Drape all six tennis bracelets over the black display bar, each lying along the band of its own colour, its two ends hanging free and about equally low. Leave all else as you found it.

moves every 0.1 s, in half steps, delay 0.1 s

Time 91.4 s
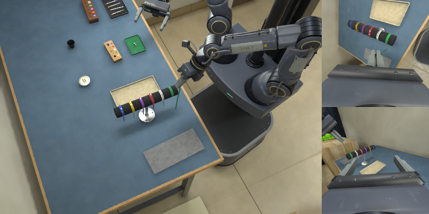C563 R488796504464507407407496535110e548725544 L519794425450585482567551554004e622719431

L501498502
L495500517
L486502535498500499500
L476504555
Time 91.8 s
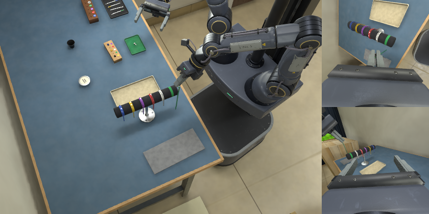C563 R488796504464507407407496535110e548725544 L517795429451585481567551554004e620719433

L467508572
L464520573
L465534569
L469550556
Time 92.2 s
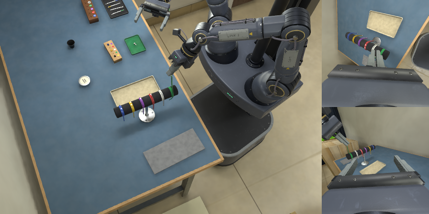C563 R488796504464507407407496536110e548725544 L509799444451585480567551553004e610721443

L474566547
L485574529
L494578515
L503570497
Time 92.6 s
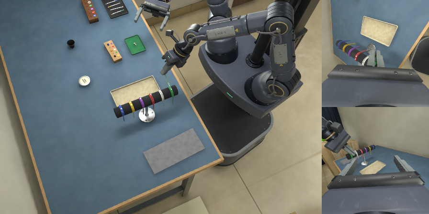C563 R488796504464507407407496535110e548725544 L504815452451585481567551553004e600725453

L509560484e479512521
L512548481e484510518
L511534484e489508516
L507518492e495504511
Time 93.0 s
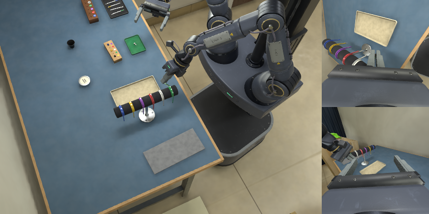C563 R488796504464507407407496535110e548725544 L506827448451585481567551553004e596728457

Le499502504
hold
hold
hold
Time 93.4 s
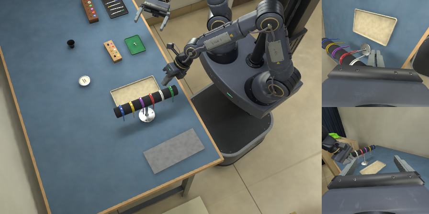C563 R488796504464507407407496535110e548725544 L506828448451585481567551553004e596728457

hold
hold
L502498499500500500514
hold
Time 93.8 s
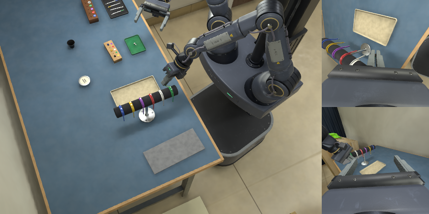C563 R488796504464507407407496535110e548725544 L506827448451585481567551553004e596728457

hold
hold
hold
hold
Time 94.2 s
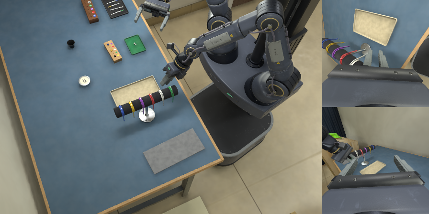C563 R488796504464507407407496535110e548725544 L506827448451585481567551553018e596728457

hold
hold
hold
hold
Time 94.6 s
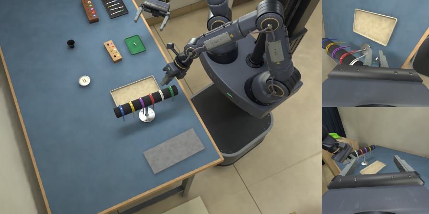C563 R488796504464507407407496535110e548725544 L506827448451585481567551553018e596728457

hold
hold
hold
L502478501506500502540
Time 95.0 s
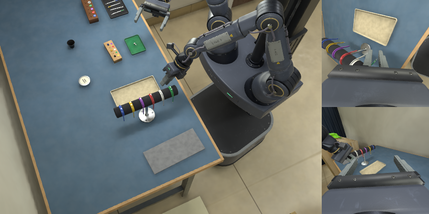C563 R488796504464507407407496535110e548725544 L506827448451585481567551553018e596728457

L502456499514498502540
L503430497523494500540
L504412495529494500540
L506412481533494501540
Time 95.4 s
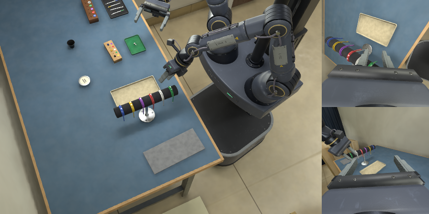C563 R488796504464507407407496535110e548725544 L506814448451587493565543563053e603723444

L509426461537492502527
L515452434537492502500
L519478412535494502500
L520492402535494502500
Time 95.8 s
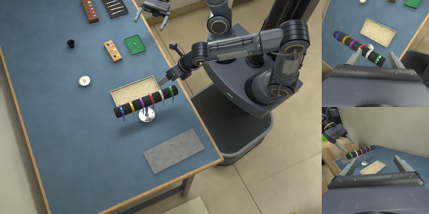C563 R488796504464507407407496535110e548725544 L509803434449585513561524576080e611722424

L521494400533492501500
L518494401530492503500
L512492410529494502500
L507494427523496500500
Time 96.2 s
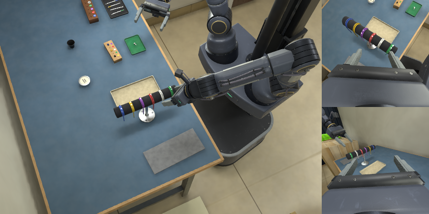C563 R488796504464507407407496535110e548725544 L512801413447579530556506582080e614725411

L504496451516498501500
L503496476
L504498495502498501500
hold
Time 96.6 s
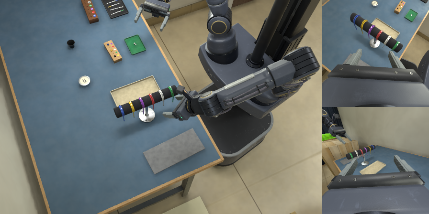C563 R488796504464507407407496535110e548725544 L512801406446576536555500583080e613727407

hold
hold
hold
hold
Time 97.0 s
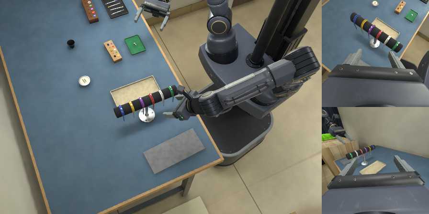C563 R488796504464507407407496535110e548725544 L512801406446576535555500584080e613727407

hold
hold
hold
L502498499
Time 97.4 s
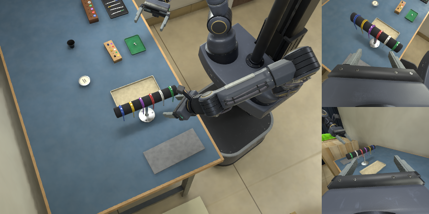C563 R488796504464507407407496535110e548725544 L512801406446576535555500584080e613727407

done
